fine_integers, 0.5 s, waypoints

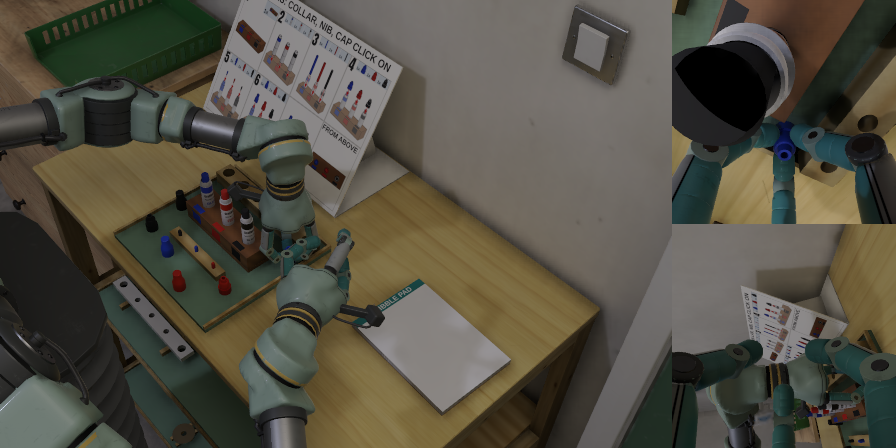R 517 -190 205, 84 52 -16, -38 35 -85, 39, tips 0 -28 146, 24 14 147, -24 14 147. L 561 -31 33, 0 0 -100, 51 86 0, 12, tips 0 14 146, 12 -6 146, -12 -7 146. Base. Camera -2 -765 1065, 47 51 -72, 74 -67 1
51717,-19024,20538,-12524,12115,-3575,3931,0,-2756,14626,2411,1366,14672,-2409,1365,14671,56096,-3085,3279,-8359,-30269,-4,1161,0,1426,14574,1176,-599,14603,-1204,-707,14573,0,0,0

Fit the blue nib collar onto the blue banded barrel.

51735,-19029,20525,-12532,12121,-3575,3945,0,-2776,14633,2435,1379,14680,-2435,1378,14680,56029,-2739,9267,-8362,-30270,-6,0,0,515,14065,-121,70,13825,69,102,13800,2,7,3
